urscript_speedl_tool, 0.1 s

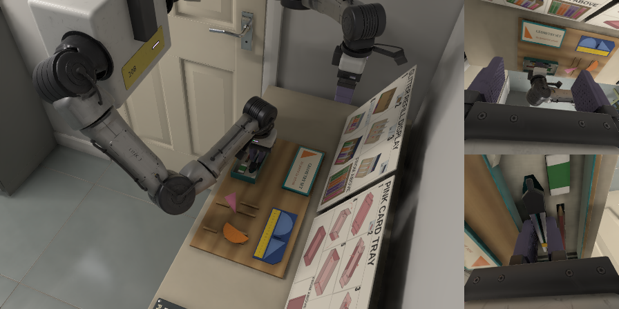R 72 1016 901, 0 100 0, -93 0 38, 16. L 278 698 846, 0 100 0, -37 0 -93, 94. Base. Camera 1048, 0 75 66, 100 1 0

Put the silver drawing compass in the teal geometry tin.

speedl(in_tool([0.000, 0.000, 0.016, 0.00, 0.00, 0.00]), a=5) # right
rq_move(219) # right
speedl(in_tool([0.000, 0.000, 0.000, 0.00, 0.00, 0.00]), a=5) # left
rq_move(0) # left
set_base([0.000, 0.000, 0.00])
